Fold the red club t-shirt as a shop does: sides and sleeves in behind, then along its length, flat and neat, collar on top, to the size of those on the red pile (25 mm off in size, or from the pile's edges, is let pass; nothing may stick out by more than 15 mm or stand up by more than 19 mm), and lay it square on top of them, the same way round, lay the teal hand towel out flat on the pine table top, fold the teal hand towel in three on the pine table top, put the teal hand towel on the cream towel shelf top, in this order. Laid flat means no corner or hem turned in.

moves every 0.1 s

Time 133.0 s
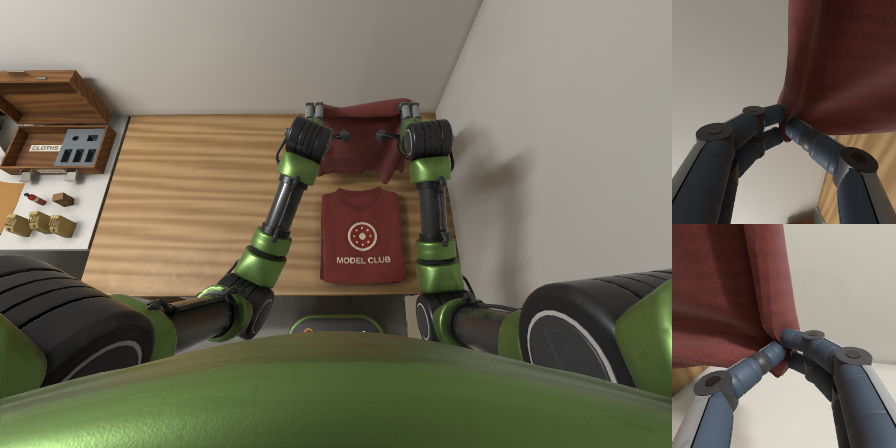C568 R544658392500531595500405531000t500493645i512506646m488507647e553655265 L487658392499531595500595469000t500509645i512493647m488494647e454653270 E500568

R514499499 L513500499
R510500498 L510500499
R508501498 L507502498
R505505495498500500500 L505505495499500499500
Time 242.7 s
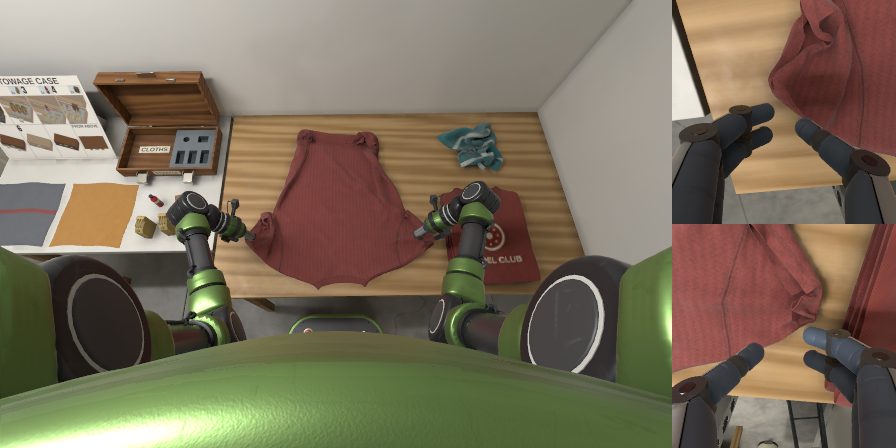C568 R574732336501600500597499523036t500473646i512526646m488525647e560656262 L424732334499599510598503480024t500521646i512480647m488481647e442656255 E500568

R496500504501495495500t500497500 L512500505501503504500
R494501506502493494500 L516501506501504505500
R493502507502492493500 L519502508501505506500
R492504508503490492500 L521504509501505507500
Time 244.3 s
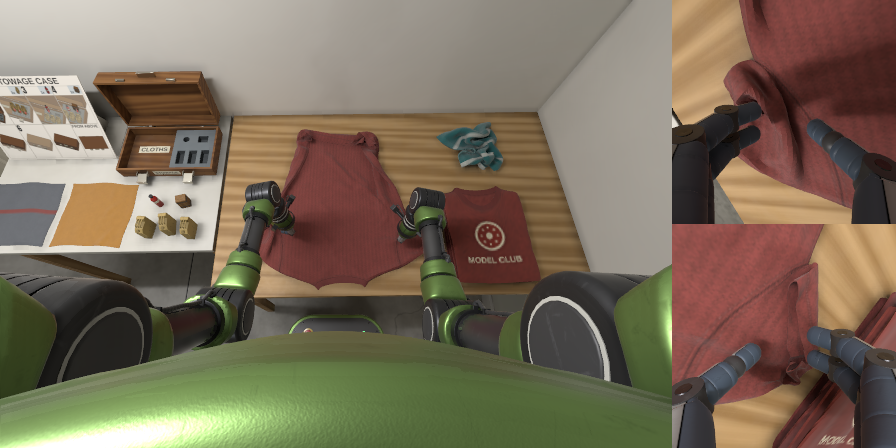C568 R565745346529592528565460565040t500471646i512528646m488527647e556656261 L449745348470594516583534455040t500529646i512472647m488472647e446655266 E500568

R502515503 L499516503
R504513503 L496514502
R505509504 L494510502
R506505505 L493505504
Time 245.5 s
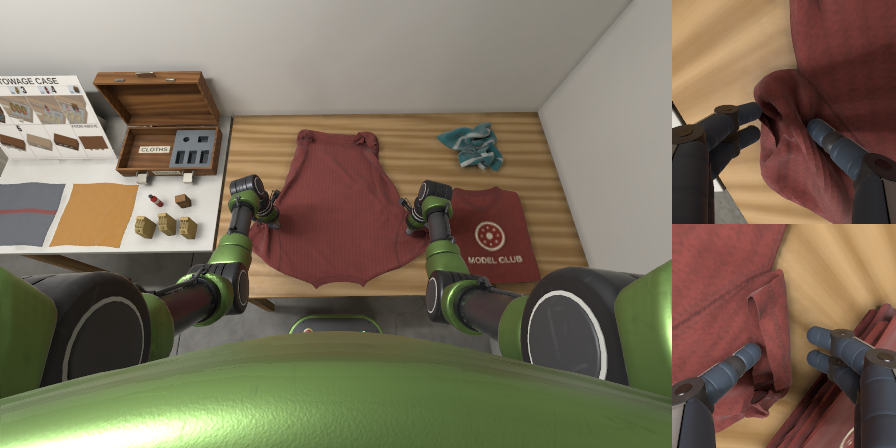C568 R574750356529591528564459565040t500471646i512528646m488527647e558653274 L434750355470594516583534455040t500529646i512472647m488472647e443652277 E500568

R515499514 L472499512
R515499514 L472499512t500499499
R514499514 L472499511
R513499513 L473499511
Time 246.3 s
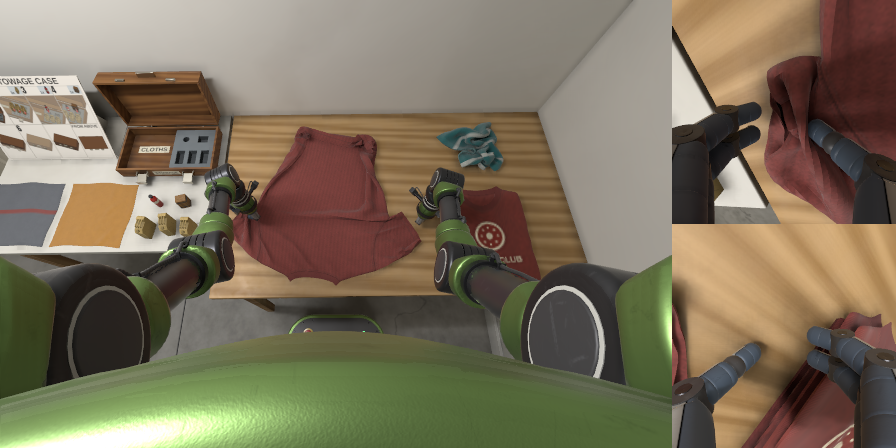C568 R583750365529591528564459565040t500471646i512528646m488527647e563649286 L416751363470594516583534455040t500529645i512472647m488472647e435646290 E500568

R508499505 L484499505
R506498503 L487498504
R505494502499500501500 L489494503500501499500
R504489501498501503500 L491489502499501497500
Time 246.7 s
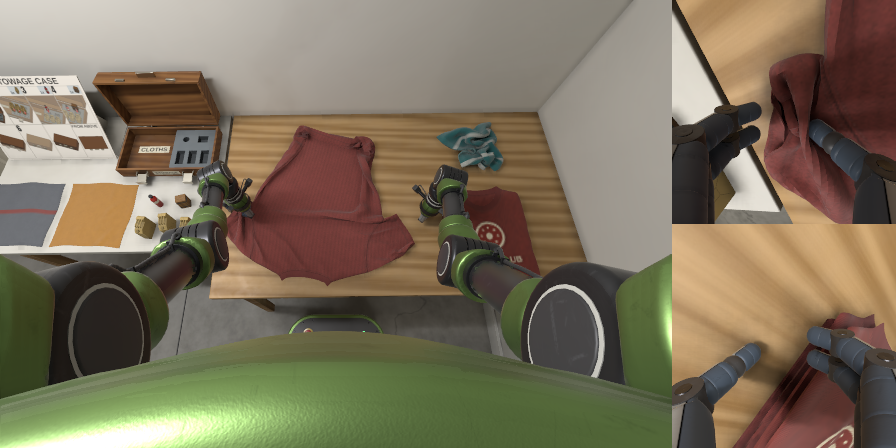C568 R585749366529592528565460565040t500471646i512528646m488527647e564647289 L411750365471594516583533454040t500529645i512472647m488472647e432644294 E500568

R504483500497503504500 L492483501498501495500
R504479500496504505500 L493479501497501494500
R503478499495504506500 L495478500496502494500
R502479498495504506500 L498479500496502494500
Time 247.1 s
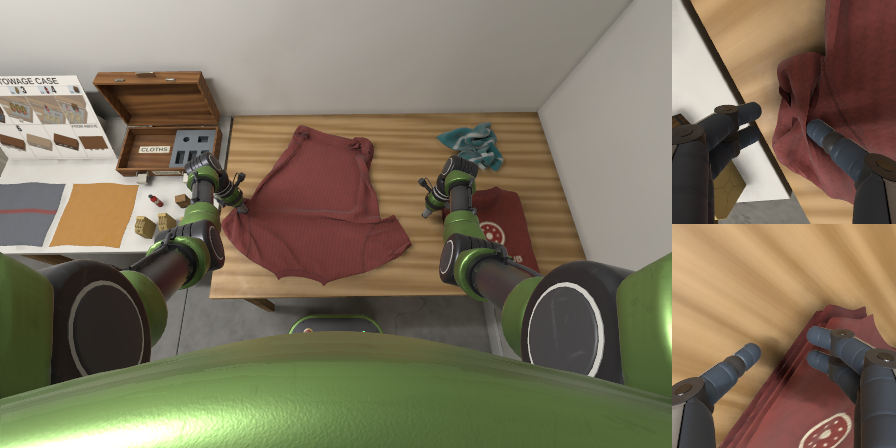C568 R586742366524595522570468564040t500471646i512528646m488527647e565647290 L409743366478597513584526452040t500529645i512472647m488472647e430643294 E500568

R499481495495504506500 L501481498496502494500
R498482492495503506500 L503483495497502494500
R496483488495503506500 L506486492497501495500
R495485486495502506500 L508488491497501495500
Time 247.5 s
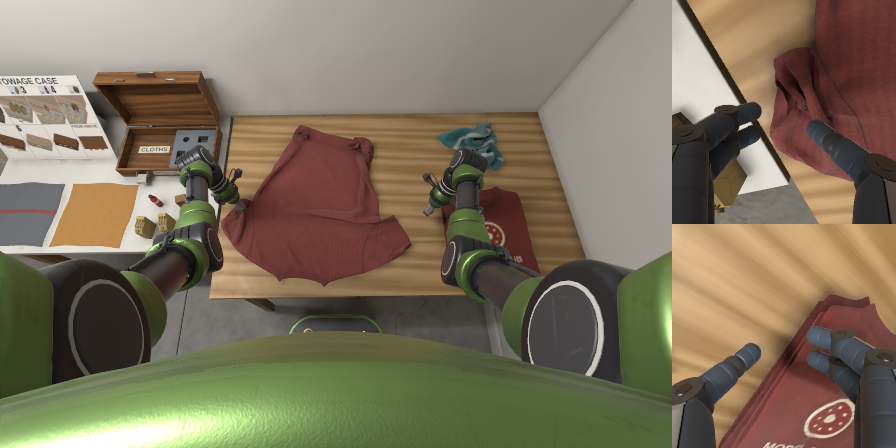C568 R585736363518597515574477563040t500471646i512528646m488527647e566647288 L411737364485598509584518449040t500529645i512472647m488472647e430644293 E500568

R495488487496502505500 L508490492
R496491490497502504500 L506492493498501497500
hold
hold
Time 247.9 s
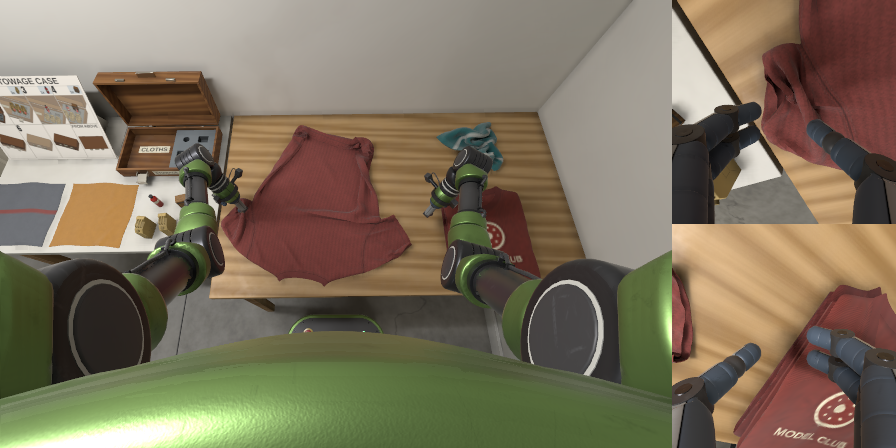C568 R584734361513598511576483562040t500471646i512528646m488527647e566648287 L412735363488599507584514448040t500529645i512472647m488472647e430645292 E500568

hold
R496499496499498500500 L501499497500502500500i500501499m500501499
R491499493499496500500t500505499i500497500m500496500 L502499494500505500500t500496499i500504499m500505499
R485499489499493500500t500502500i500498500m500498500 L504499489499509500500t500498501i500502500m500502500
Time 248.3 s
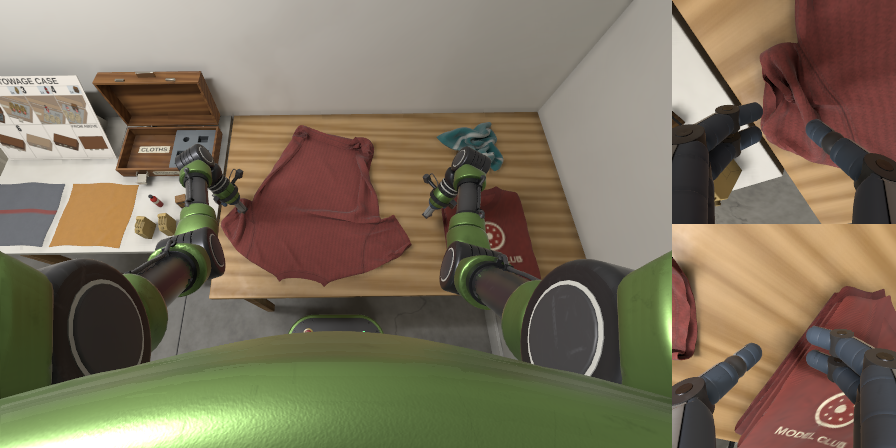C568 R582734359513599511575483564036t500473645i512527646m488526646e566648286 L413735362488599507583514445036t500527645i512474646m488474646e430645291 E500568

R480500486498491500500t500507498i500495499m500495499 L504499486498512500500t500495499i500504499m500504499
R476499483498489500500t500499500i500499500m500501500 L505500484498514500500t500500501i500499500m500499500
R473500481498488501500m500501500 L505500483498516499500t500501500
R471500481498488501500t500497501 L505500484498517499500
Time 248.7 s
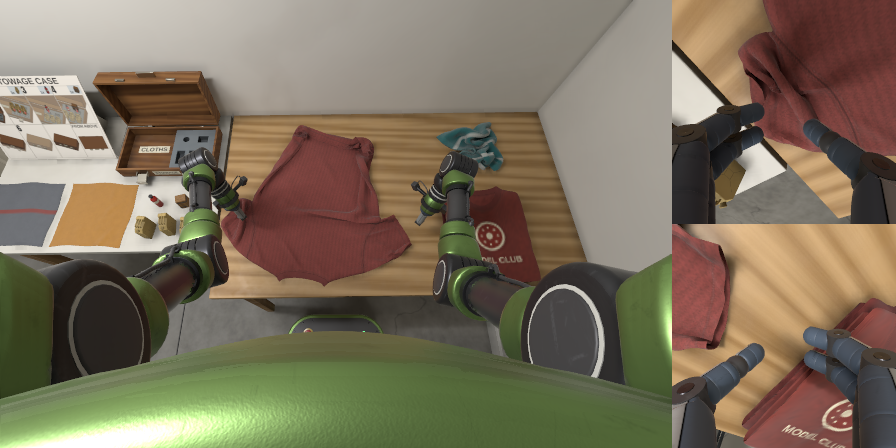C568 R574734354511599510566485574034t500474645i512525646m488525646e562651281 L415735357490599507572512431034t500526645i512474646m488475646e432647288 E500568

R471501481497488501500 L505500483498517499500
R471501481497487501500 L506500483498517500500
R472501480497487501500 L506500483498517500500
R472501480498487501500 L505500484498517500500
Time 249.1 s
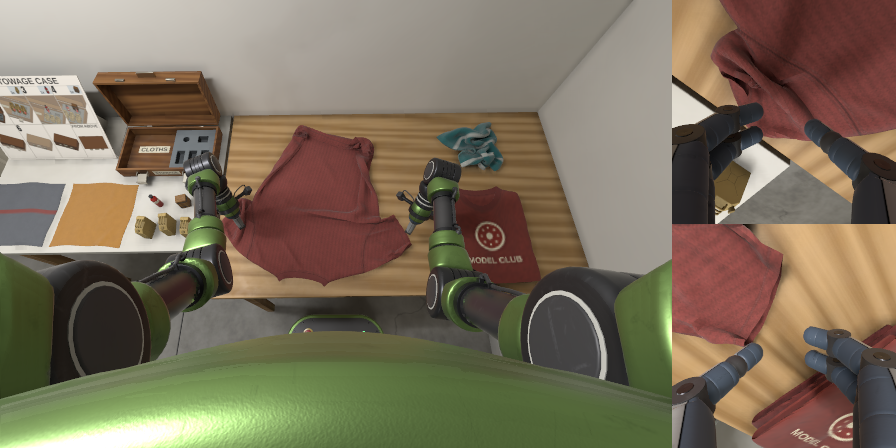C568 R563734347509599508553488584035t500473645i512525646m488525646e559653275 L417736351492600506556510418036t500527645i512474646m488474646e434649284 E500568

R472501480498488501500 L505500484498517499500
R472501481498487501500 L505501484498517499500
R472501481498487501500 L506501484498518499500
R471501481498487501500 L506501485498518500500
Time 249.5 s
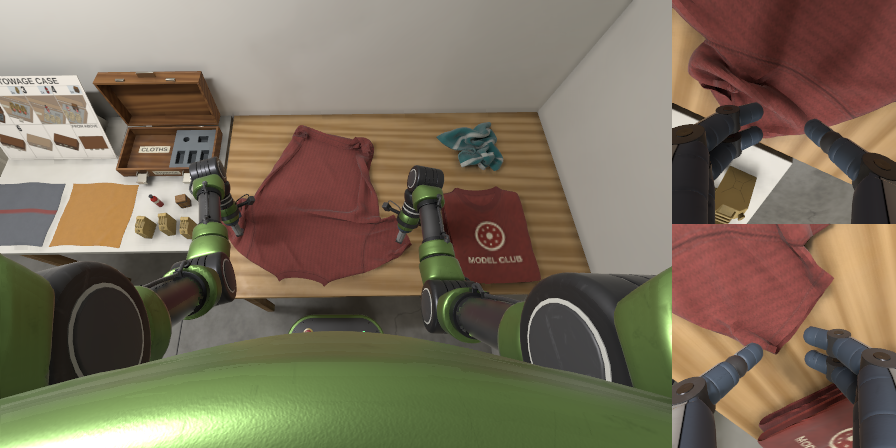C568 R553735341507599507539491591035t500473645i512525646m488525646e556654270 L418736346495600506537507407036t500527645i512474646m488474646e436651281 E500568

R470502480498487502500 L506501485498517500500
R470503480498487502500 L506501485498517499500
R470503480499487502500 L505502485499517499500
R470503481499487502500 L506503485499517499500
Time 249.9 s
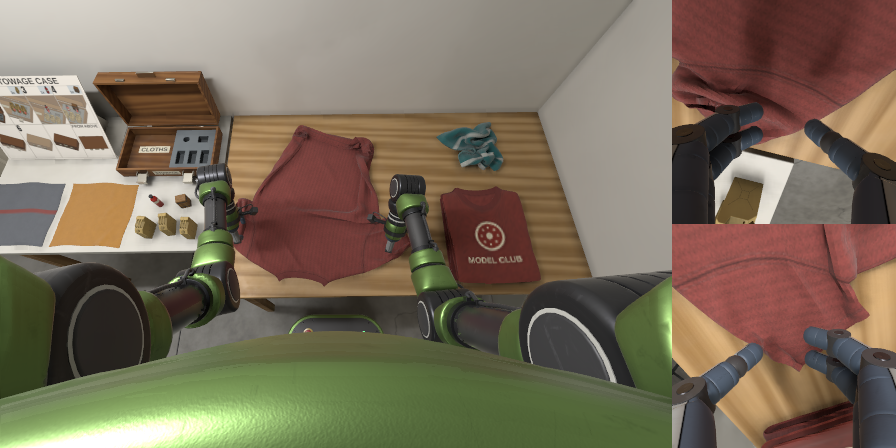C568 R543736334504600506524493597035t500473645i512525646m488525646e554655265 L420737341497600505517505402036t500527645i512474646m488474646e438652276 E500568

R470504480499487502500 L506504486499517499500
R471506480498487502500 L506505486498517499500
R473507481498487502500 L505506487498518499500
R475508482498488502500 L505507488498518499500
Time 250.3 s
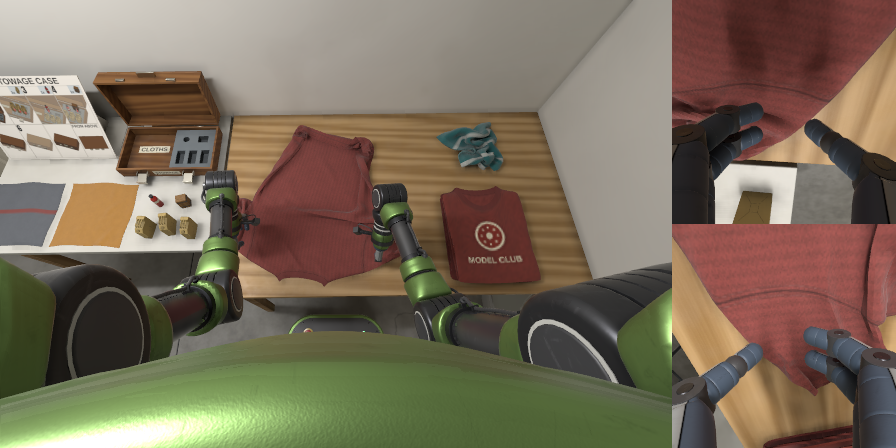C568 R532738328502600505509495600035t500473645i512525646m488525646e553656262 L422739337499600503495503400036t500527645i512474646m488474646e440653273 E500568

R477509483499488502500 L505508488499517499500
R480512484499489501500 L504511490499516500500
R485515486498490500500 L503513492498514500500
R489516489498492500500 L502515494498512500500
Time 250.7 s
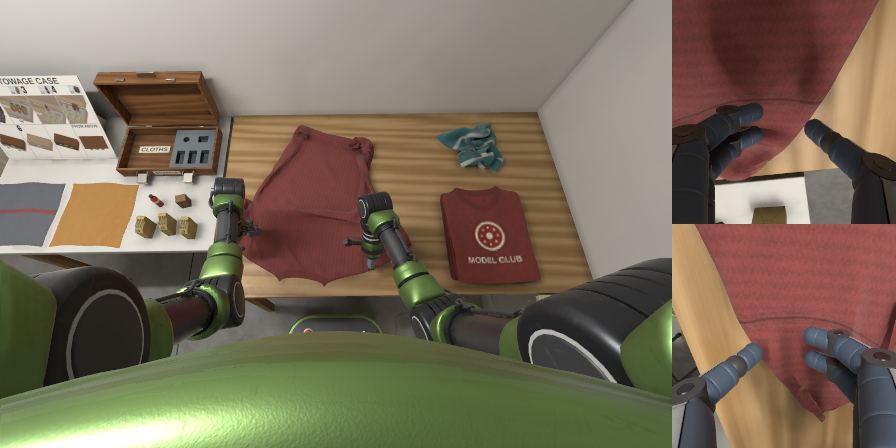C568 R526742322501600503495497600035t500473645i512525646m488525646e551656262 L424743334500600501476501403036t500527645i512474646m488474646e441654271 E500568

R493515492498494500500 L502513496499509500500
R496510496
L501503498
hold
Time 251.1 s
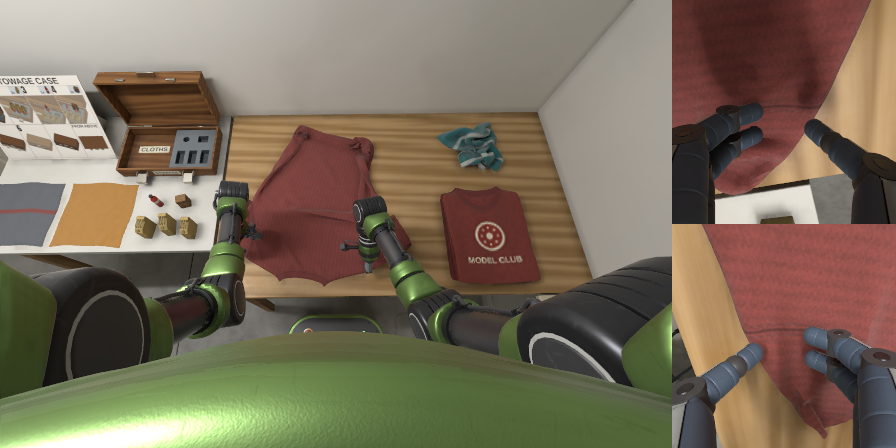C568 R524746321501600501492499600035t500473645i512525646m488525646e550655263 L424746333500600500470500404036t500527645i512474646m488474646e441654271 E500568

hold
hold
R500502499 L500502500
R500506499501500500500 L500505500
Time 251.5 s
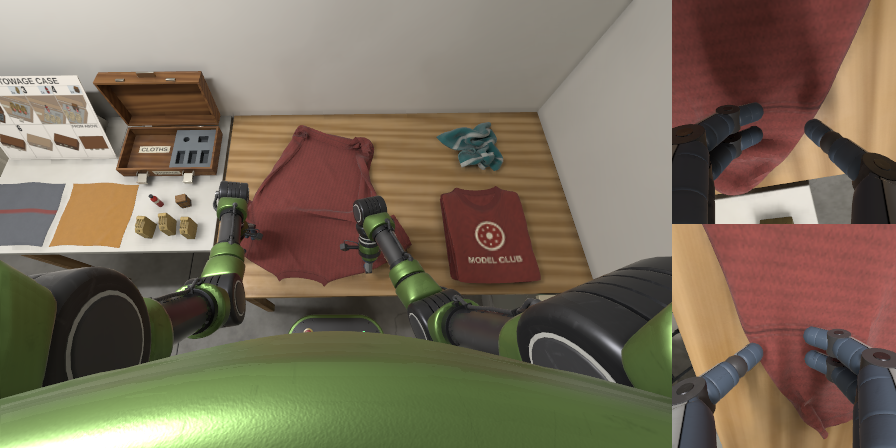C568 R524746321500600502492499600035t500473645i512525646m488525646e550655264 L424746333500600500470501404036t500527645i512474646m488474646e441654272 E500568

R500510498 L500509500
R501512498 L500512499
R501513497501500501500 L500514499501500500500
R501514497 L500514499
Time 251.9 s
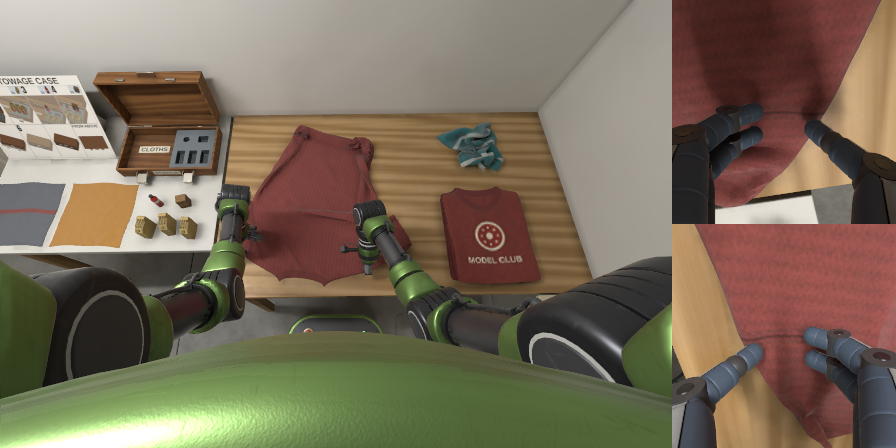C568 R524751320500600503492497600035t500473645i512525646m488525646e550655264 L424751333500600501470501404036t500527645i512474646m488474646e441653274 E500568

R501512497 L500511500
R501509498501500500500 L500508500501500500500
R501505499 L500505499
L500502499
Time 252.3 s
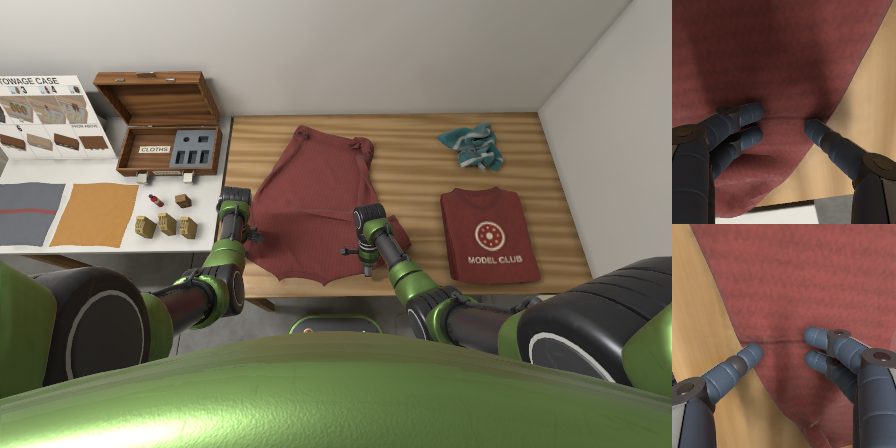C568 R524754320500600503492497600035t500473645i512525646m488525646e550655265 L424754333500600502470502404035t500527645i512474646m488474646e441652276 E500568

hold
Li500500501
hold
Rt500503500i500497500m500497500 Lt500497501i500503501m500503501
R500501501t500504500i500496500m500496500 L501501500t500496500i500505500m500504500
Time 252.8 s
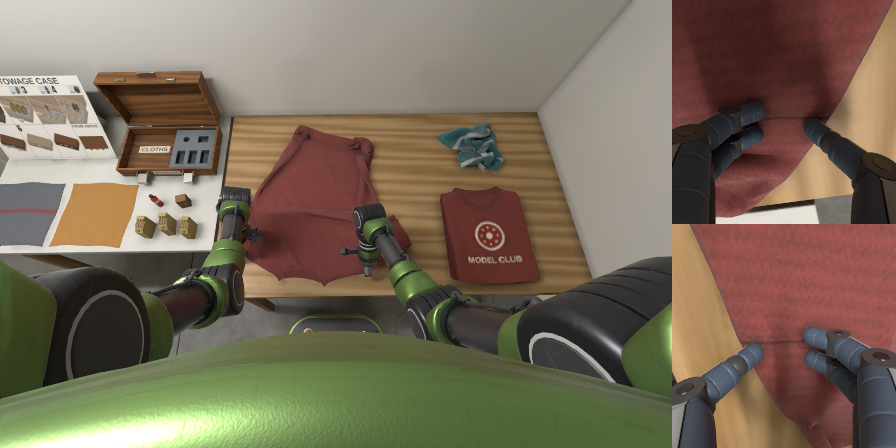C568 R524754320500600503492497600033t500474645i512524646m488524646e549655266 L424754334500600502470502404033t500526646i512476647m488475647e440652277 E500568

R500501503i500496500m500496500 L501501502t500495500i500505500m500504500
R500501505t500504500i500496500m500496500 L502501503t500495500i500505500m500505500
R500501506t500504500i500496500m500496500 L502501504t500495500i500505500
R500501505i500496501m500496501 L502501504t500495500i500505500m500504500
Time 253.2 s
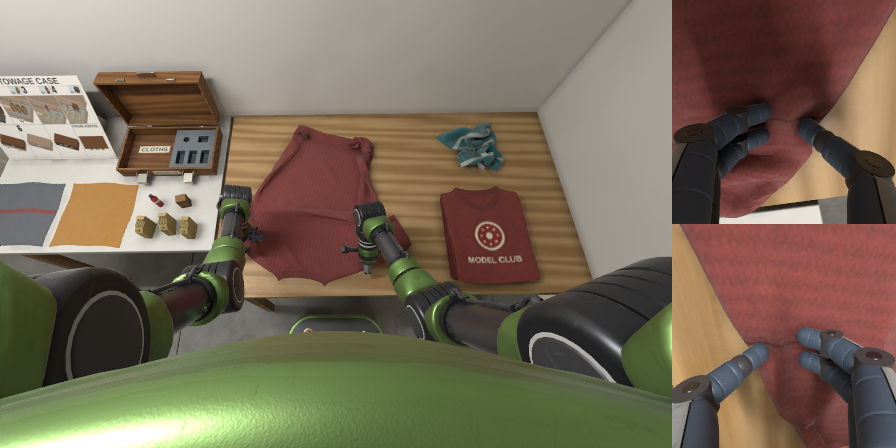C568 R524754322500600503492497600023t500478645i512519646m488519646e549655267 L424754335500600502470502404021t500520645i512481646m488481646e440652278 E500568

R500501505t500503501i500496501m500496501 L502501504t500495500i500505500m500504500
Rt500503500i500496500m500496500 Lt500495500i500504500m500504500
R500501503t500504500i500495500m500495500 L502501502t500495500i500504500m500504500
Rt500504500i500495500m500495500 Lt500495500i500504501m500503501
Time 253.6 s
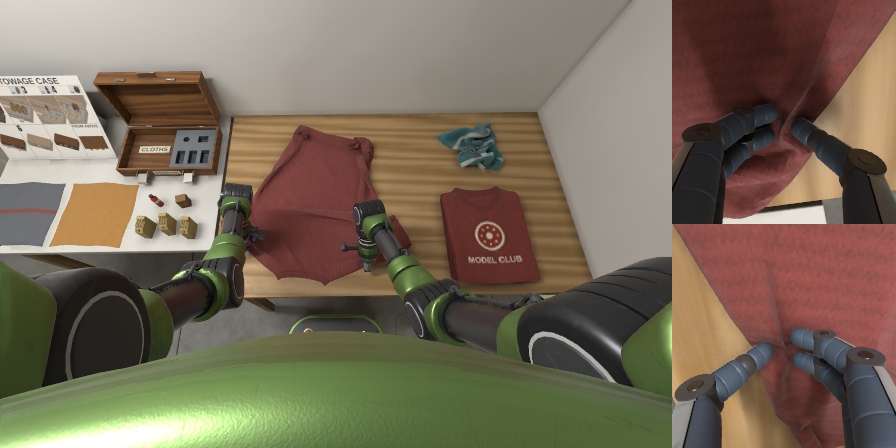C568 R524754323500600503492497600014t500482645i512513646m488514646e549654269 L425754336500600502471502404011t500514645i512487646m488486646e440651280 E500568

Rt500504500 Lt500495500m500504500
Rt500504500i500495500m500495500 Lt500495500i500504500m500504500
Rt500504500i500495500m500495500 L500501498t500495500i500505500m500504500
Ri500495500m500495500 Lt500495500i500505500m500504500
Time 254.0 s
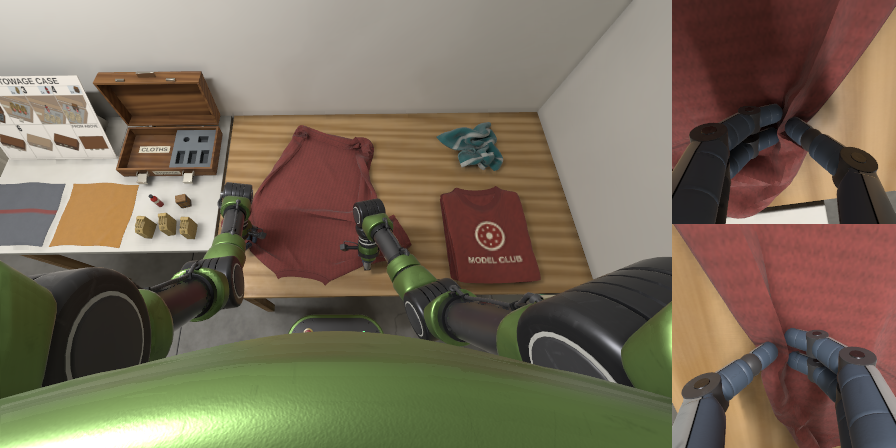C568 R524754324500600504492496600005t500486645i512508647m488509647e548654269 L425754336500600502471502404002t500509646i512490647m488490646e440651280 E500568

Rt500504500i500495500m500495500 Lt500495500i500505500m500504500
Rt500504500i500495500m500495500 Lt500494500i500506500m500505500
Rt500504500i500495500m500495500 Lt500499499i500501499m500505500
Rt500505500i500494500m500494500 Lm500506499
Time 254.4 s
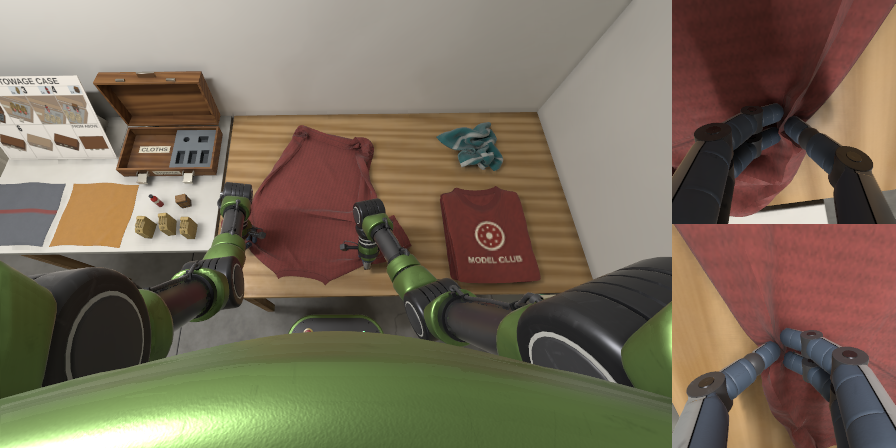C568 R524753324500600504492496600000t500488646i512505647m488505647e548654269 L425753337501600502471502404001t500509647i512491647m488491648e440651280 E500568

Rt500501499i500497499m500497499 Lm500507499
Rt500513494i500490495m500490495 Lt500491497i500506498m500506498
Rt500524487i500481490m500482490 Lt500480490i500515494m500513493
Rt500531482i500476486m500476486 Lt500471483i500522489m500520488
Rm500477487 Lt500470481i500524488m500523487
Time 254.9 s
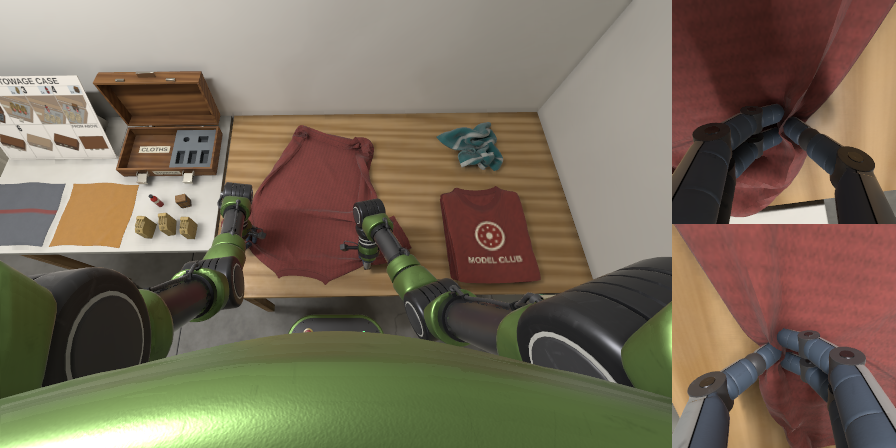C568 R524754324500600504492496600000t500490645i512503646m488503646e548654269 L425754337500600502470502404000t500507646i512492647m488493647e440651280 E500568

Rt500529483
hold
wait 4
R501497500501500500500 L501497500502500500500
R501492503502500500500 L501492502504499500500
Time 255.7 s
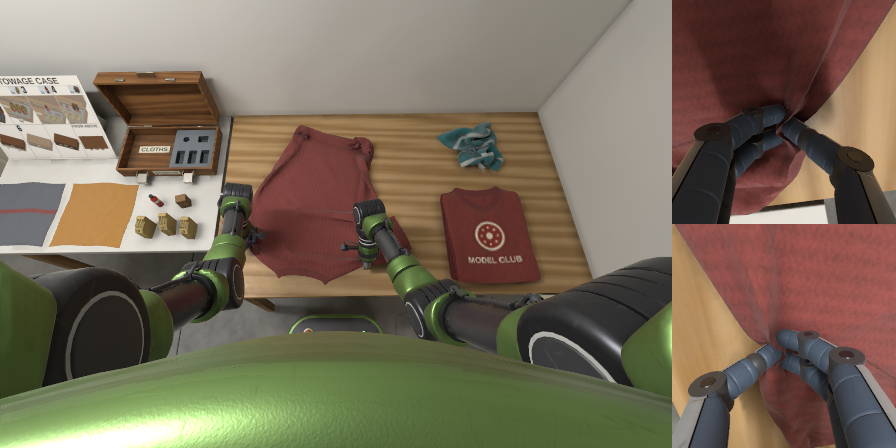C568 R524753324500600504492496600000t500490645i512502646m488503646e549654268 L425753337500600503471503404000t500507645i512493646m488494646e440651279 E500568

R501485507505501500500 L502485505507499500500
R502478510508501500500 L502479507509498500500
R503474512511501500500 L503474509511498500500
R503470515513501500500 L503470511513497500500
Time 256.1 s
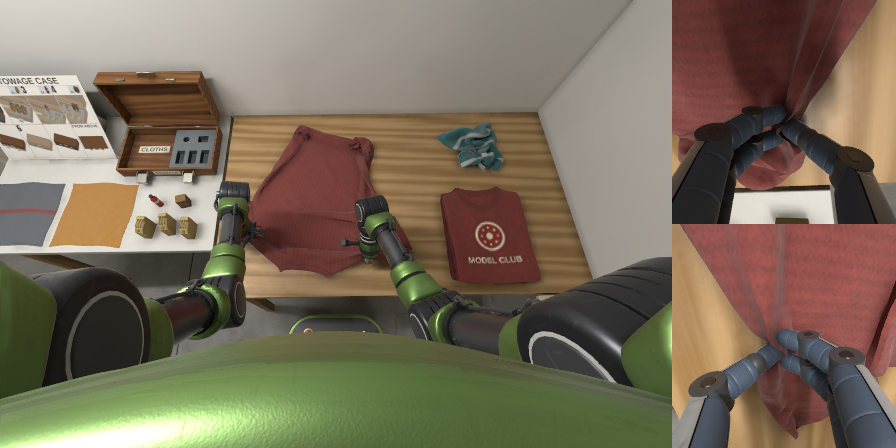C568 R525746328500599514493486599000t500490645i512502646m488503646e551655263 L425746340500599514473514405000t500506645i512493646m488494646e442654271 E500568

R504469517514501500500 L504468513514497500500
R505468519515501500500 L504468515515497500500
R506468521517501500500 L505468516516497499500
R506468523518501501500 L505467517518497499500
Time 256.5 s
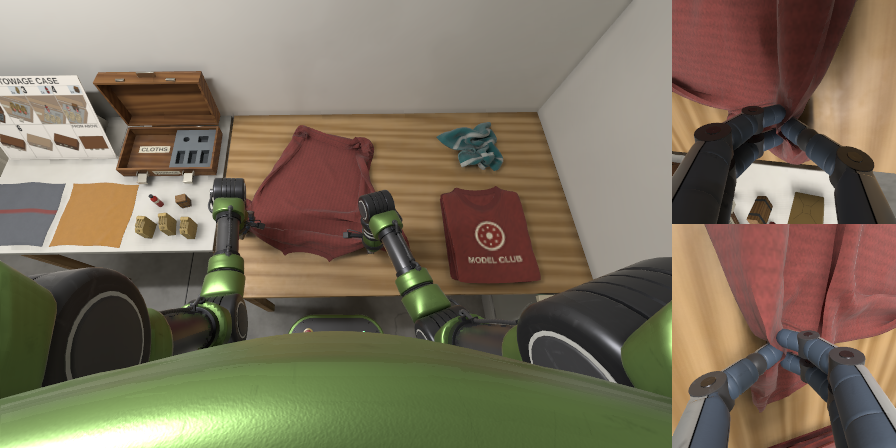C568 R526734336500595532494468594000t500490645i512502646m488503646e553656256 L427735346500595532477531408000t500506645i512493646m488494646e443655262 E500568

R507467524518501501500 L506467517518497499500
R507467524518501500500 L507466517518497499500
R508467524518500500500 L507467517518497499500
R508467526518500500500 L507467518518498498500
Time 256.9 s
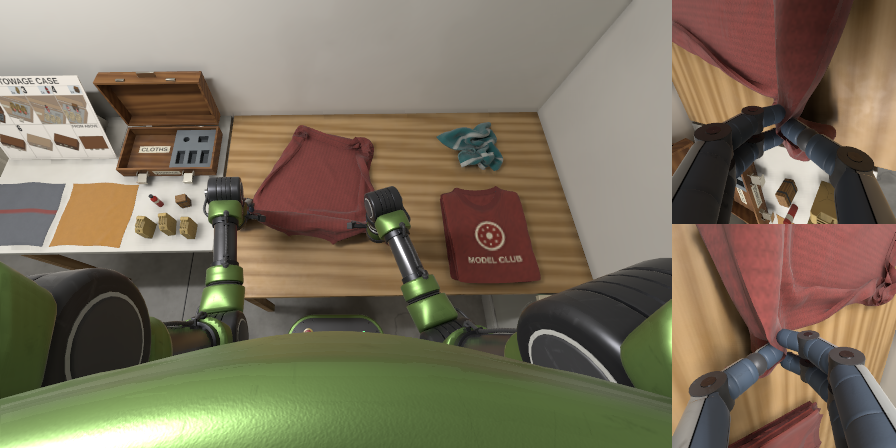C568 R529723345499585552495448585000t500491645i512502646m488503646e555656250 L429723353499586552480551416000t500506645i512493646m488494646e444656254 E500568

R508467526517500500500 L507467519517498498500
R507467526516501500500 L507467519516498498500
R507467525514500500500 L507466520515498499500
R507467525513500500500 L507466520513498498500
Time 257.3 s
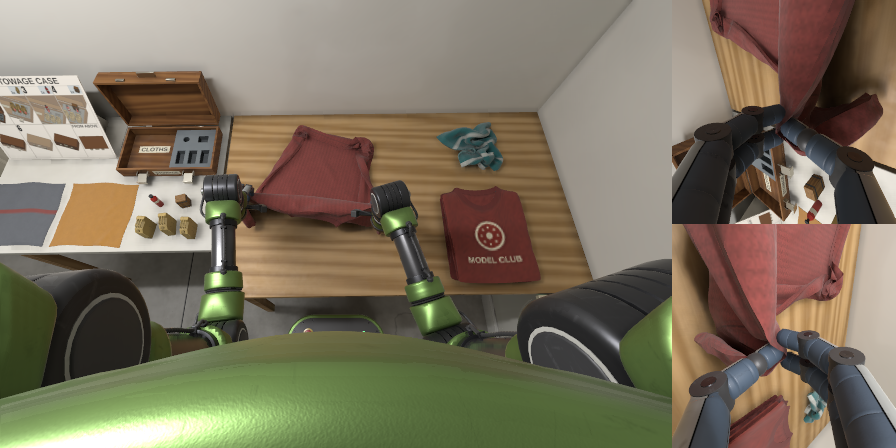C568 R531711355499574567495433574000t500491645i512502646m488503647e556656248 L431711361499574567483566427000t500506645i512493646m488494646e445656250 E500568

R507466526512500500500 L507466520512498498500
R507466526512500500500 L507466521512498498500
R507466526512500500500 L507467521512498498500
R507466526512500500500 L507466521511499498500
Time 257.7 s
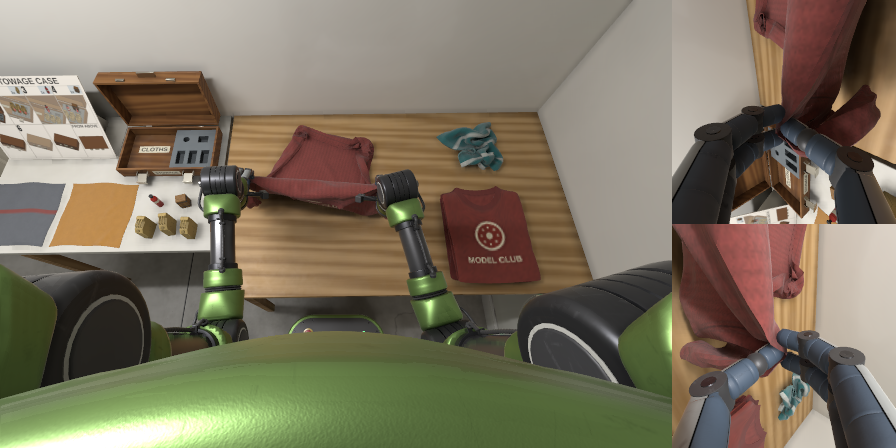C568 R533699365499564577495423564000t500491645i512502646m488503647e555656250 L434699369499564577487576436000t500506645i512493646m488494646e445656251 E500568

R507466527511500500500 L506466521510499498500
R507466527510500500500 L506465522510499498500
R508466527509500500500 L507466522510499498500
R508466527509500500500 L507466522509499498500
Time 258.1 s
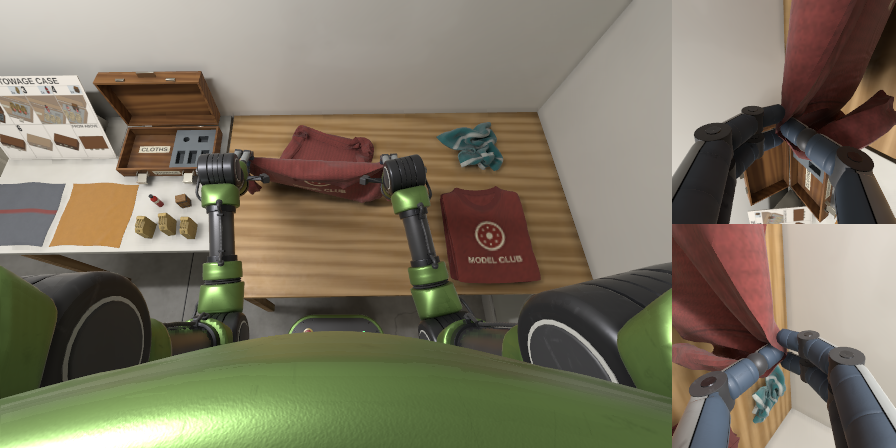C568 R536687375499555584496416554000t500491645i512502646m488503647e554656254 L436687377499554584490583446000t500506645i512493646m488494646e444656254 E500568

R507468525508500500500 L507468521508499499500
R506470523507500500500 L506470520507499499500
R505476518505501500500 L505476515505499499500
R504482514504501500500 L504481511504499499500
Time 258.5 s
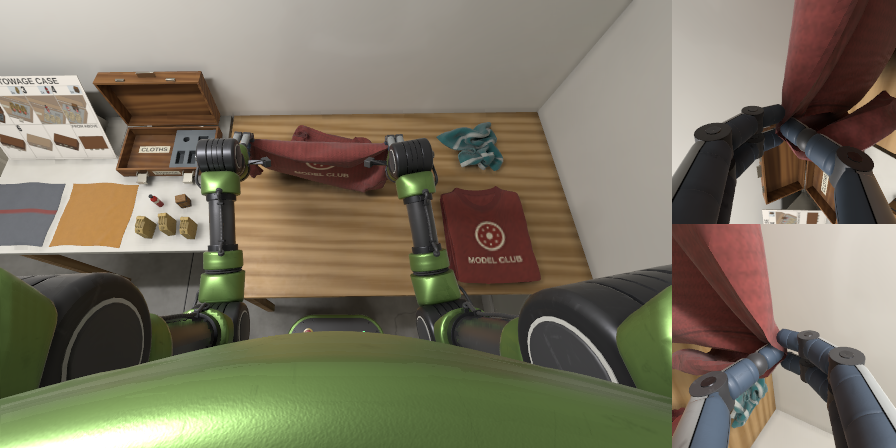C568 R538677383499548588496412548000t500491645i512502646m488503647e553656260 L438677384499548588492587452000t500506645i512493646m488494646e444656259 E500568

R502489507 L503489505
L501495502
hold
hold
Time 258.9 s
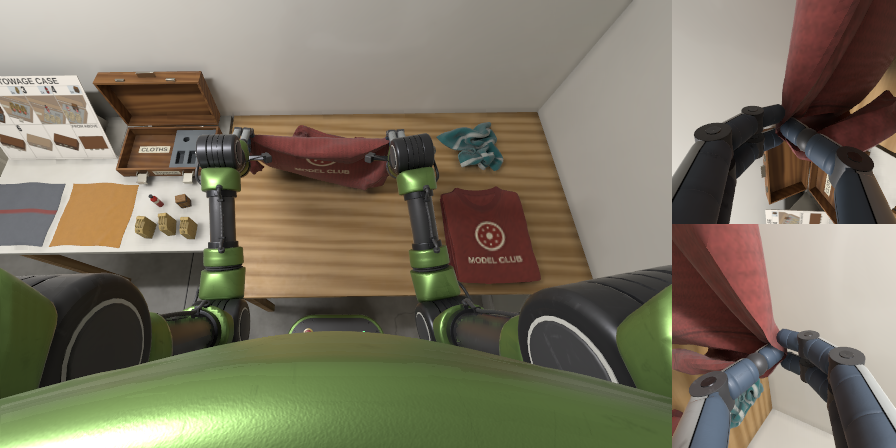C568 R538675385499547588496412547000t500491645i512502646m488503647e553656261 L438675385499547588492588453000t500506645i512493646m488494646e444656260 E500568

hold
hold
hold
hold
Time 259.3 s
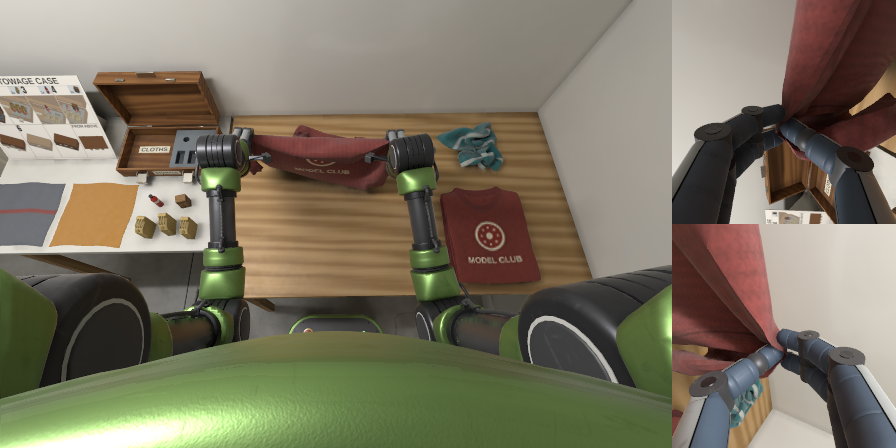C568 R538675385499547588496412547000t500491645i512502646m488503647e553656261 L438675385499547588492588453000t500506645i512493646m488494646e444656260 E500568

hold
hold
hold
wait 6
R501494503501499500500 L501494502501500500500
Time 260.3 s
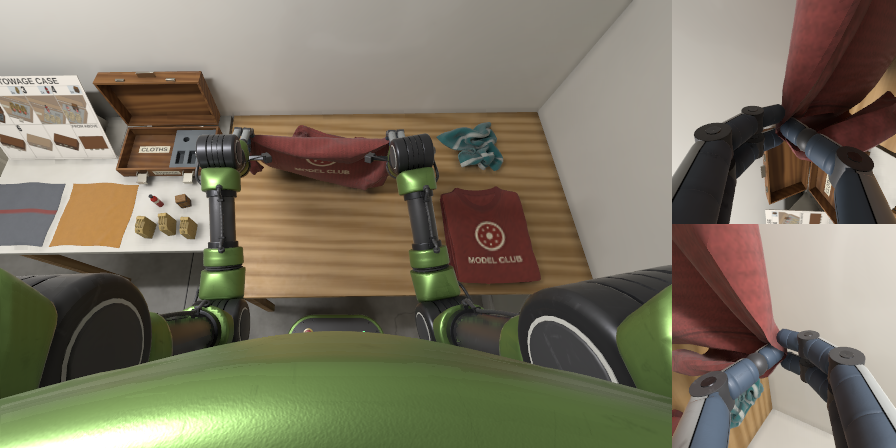C568 R538675385499547588496412547000t500491645i512502646m488503647e553656261 L438675385499547588492588453000t500506645i512493646m488494646e444656260 E500568

R502488508502500500500 L502488507502500500500
R503480514503500500500 L503479514504500499500
R503474519504500500500 L503474518504500499500
R504468524506500501500 L503469522505500499500
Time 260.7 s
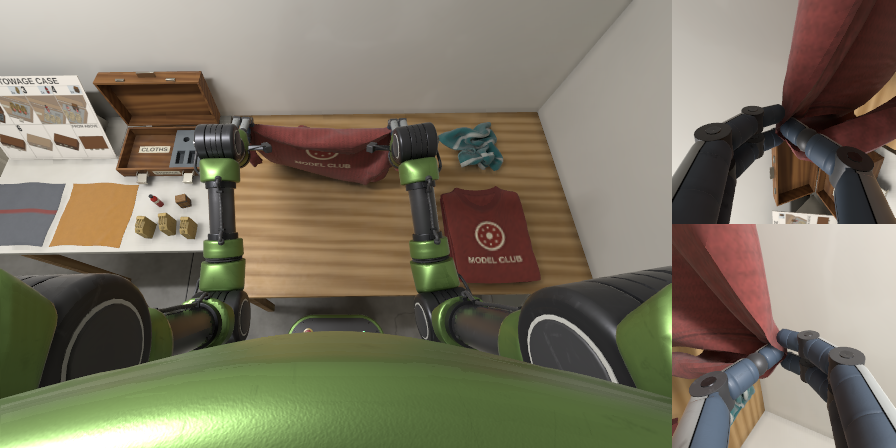C568 R539668390499543590496410543000t500491645i512502646m488503647e553655266 L439668390499543590493590457000t500506645i512493646m488494646e444655264 E500568

R504465526506500501500 L504465525506499499500
R504463527506500501500 L504462526507499499500
R504462527506500500500 L504462526507499499500
R504462527506500500500 L503461526506500499500
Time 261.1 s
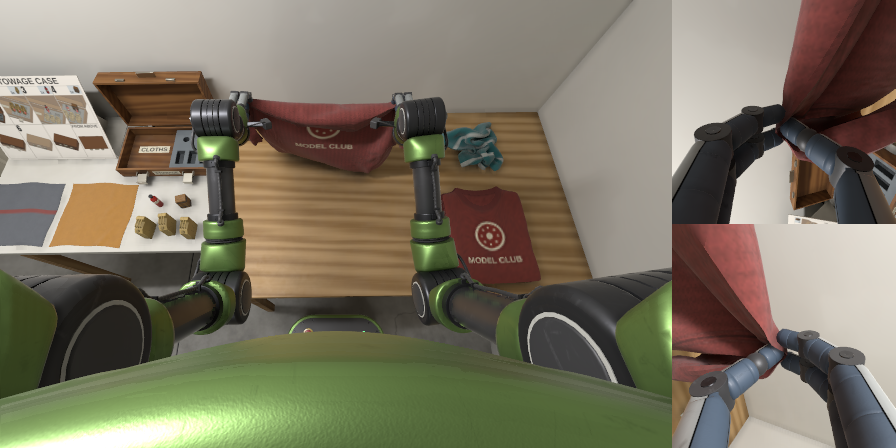C568 R540655400498537593497407537000t500491645i512502646m488503647e552653275 L440655400498536593494593464000t500506645i512493646m488494646e444653273 E500568

R504461526506501500500 L503462526506500499500
R503461526506501500500 L503461525506500499500
R503462526506500500500 L504462525506500499500
R503462526506500501500 L504461525505500499500
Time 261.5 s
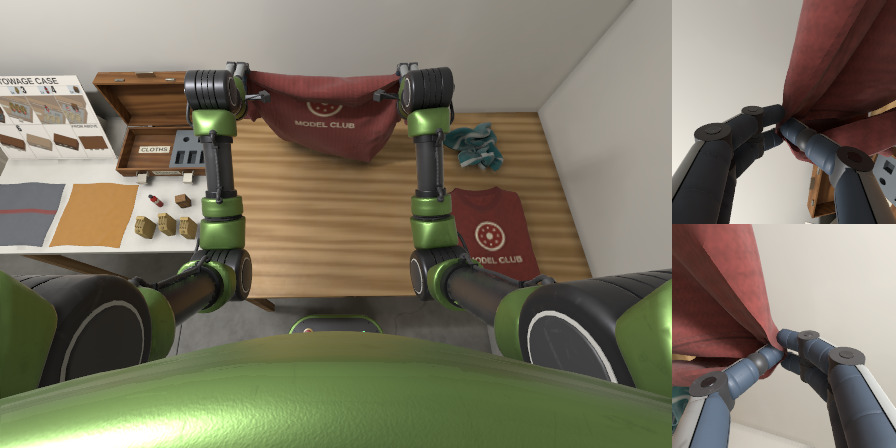C568 R541642410499530595497405530000t500491645i512502646m488503647e551649285 L441642409499530595495595470000t500506645i512493646m488494646e444650283 E500568

R503462525506500501500 L503461525505500499500
R503461525505500501500 L503461524505500499500
R503461525505500500500 L502462524505500499500
R503461525505500500500 L502462524505499499500
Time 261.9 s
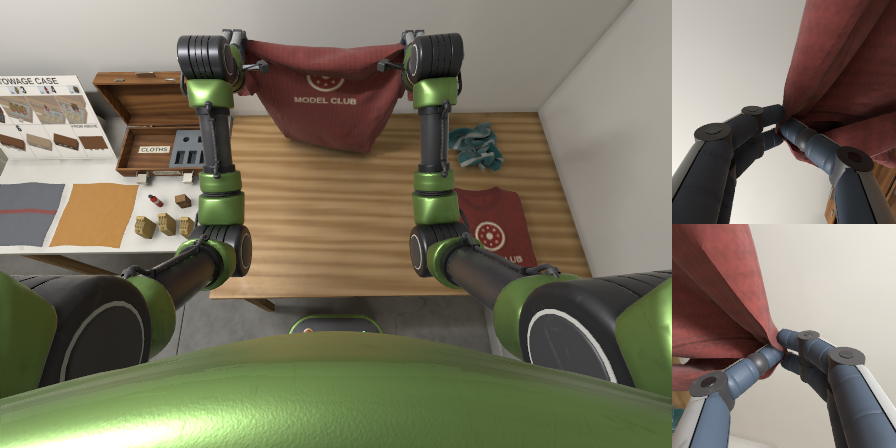C568 R542628419499524597498403524000t500491645i512502646m488503647e550644295 L442628419499525597497597475000t500506645i512492646m488494646e444645294 E500568

R502462524505500500500 L502462524505499499500
R502461524504500501500 L502461523505500499500
R501461523504500501500 L502461523505500499500
R502461523504500501500 L502461523504500499500
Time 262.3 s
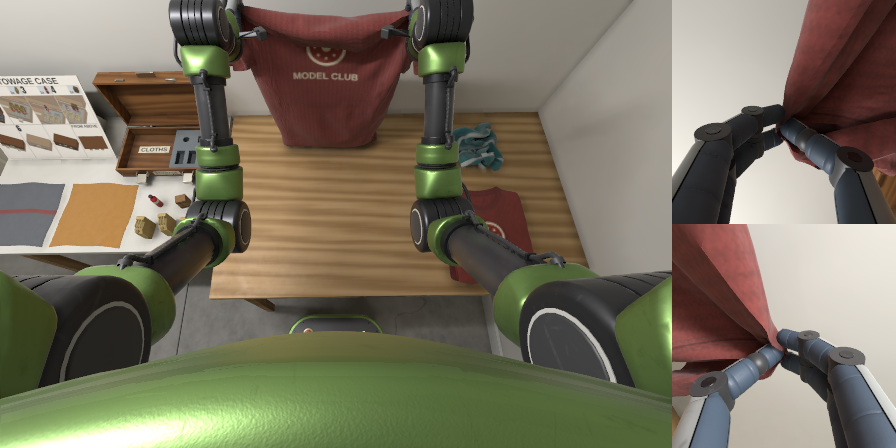C568 R543615428498520598499402520000t500491645i512502646m488503647e550638305 L443615427499519598498598481000t500506645i512492646m488494646e444638304 E500568

R502461523504500500500 L502461523504500499500
R502461523504500500500 L502460522504500499500
R502461523504500500500 L501461522504500499500
R501461522504500501500 L501461522504500499500
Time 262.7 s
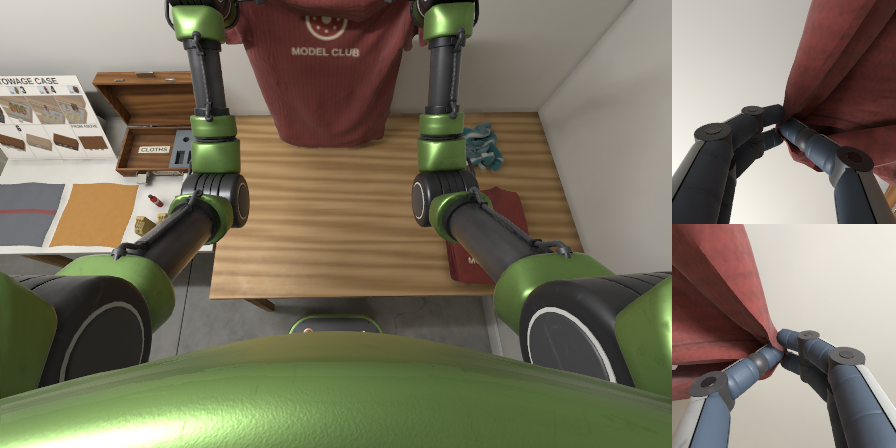C568 R543601437498515599499401515000t500491645i512502646m488503647e550629315 L443602436499515599499599485000t500505645i512492646m488494646e444630314 E500568

R501461522504500501500 L501461521
R501464520 L501463519503500500500
R501467518503500500500 L501467517503500500500
R501473513 L501474514
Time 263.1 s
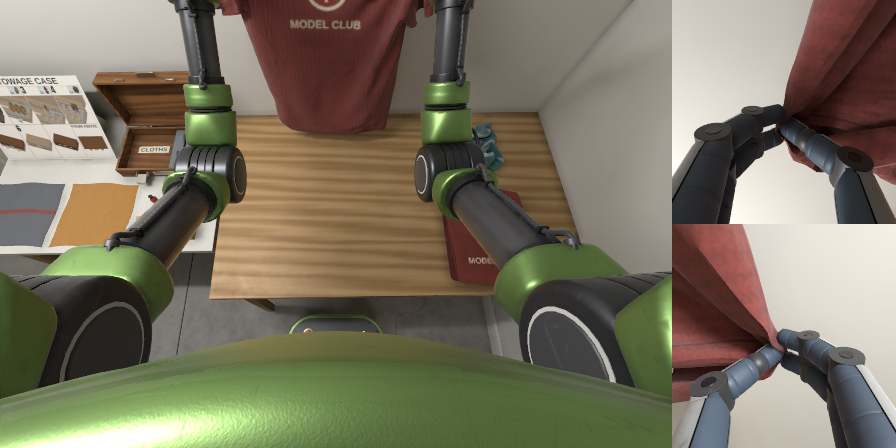C568 R543589445498512599500401512000t500491645i512502646m488503647e549620323 L444589443499512599500599488000t500505645i512492646m488494646e444621322 E500568

R501479509502500500500 L500480510502500499500
R501487504 L500487504
hold
R500498499 L500497498
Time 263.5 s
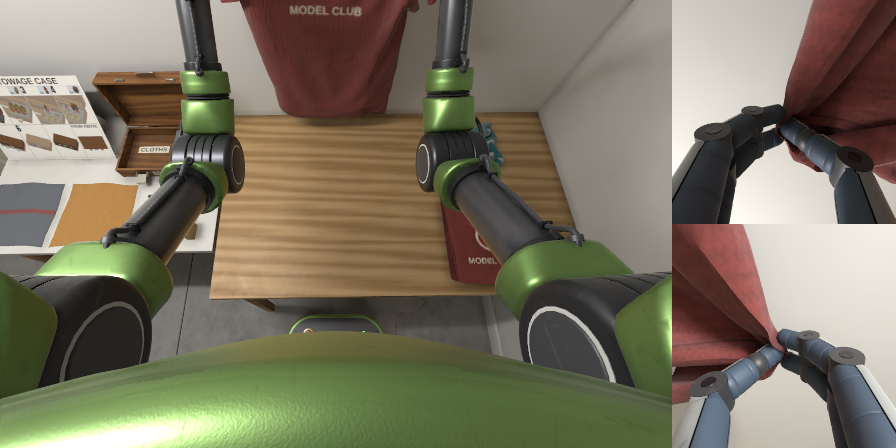C568 R544585447498511599500401511000t500491645i512502646m488503647e549616326 L444585446499510599500599490000t500505645i512492646m488494646e444617325 E500568

hold
hold
hold
hold
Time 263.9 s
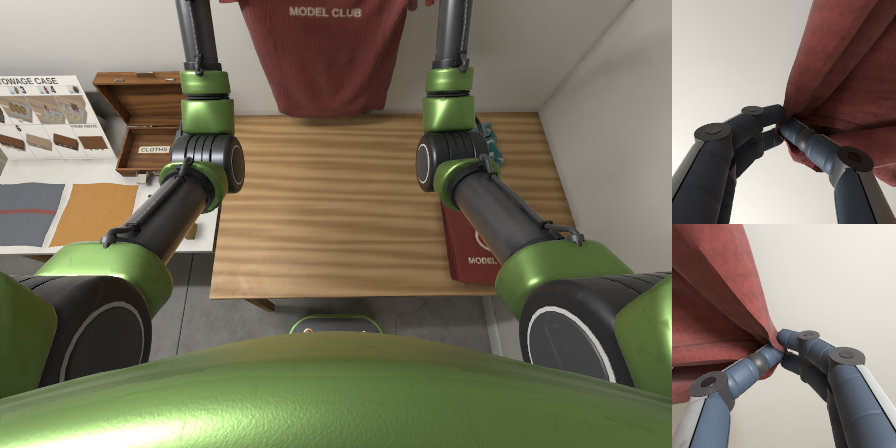C568 R543585447498511599500401510000t500491645i512502646m488503647e549616326 L444585446499510599500599490000t500505645i512492646m488494646e444617325 E500568

hold
R500498497
hold
hold
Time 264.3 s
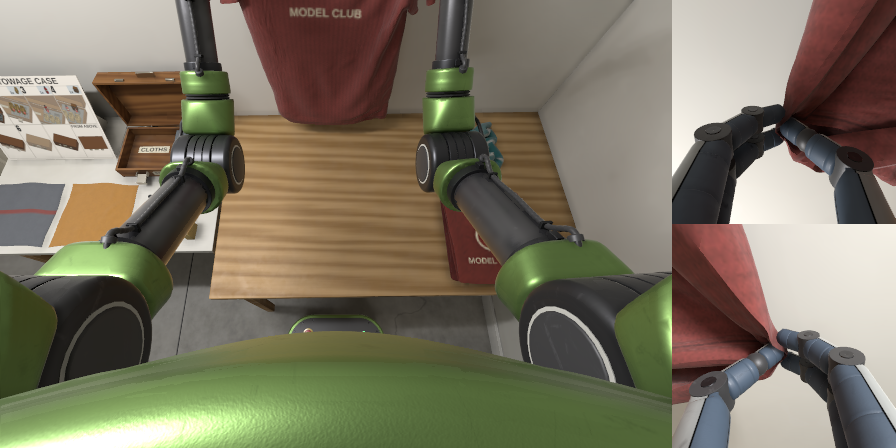C568 R543585447498510599500401510000t500491645i512502646m488503647e549616326 L444585446499510599500599490000t500505645i512492646m488494646e444617325 E500568

hold
hold
hold
hold
